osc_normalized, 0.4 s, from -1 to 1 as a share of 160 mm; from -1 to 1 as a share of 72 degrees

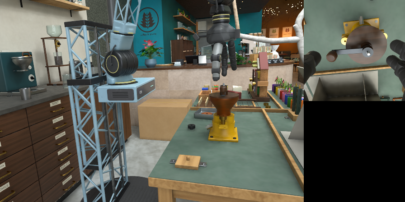R 555 -223 258, 0 -1 -100, 21 98 -1, 120, tips 0 -73 176, 30 70 178, 0 70 178, -30 121 160. Camera 544 -1109 349, -28 94 -21, 96 27 -6

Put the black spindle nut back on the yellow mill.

[0.000, 0.000, 0.000, 0.000, 0.000, 0.000, -1.00, 0.000, -0.109, 0.005, 0.000, 0.103, 0.008, 0.000, 0.097, 0.008, 0.000, -0.175, 0.117]
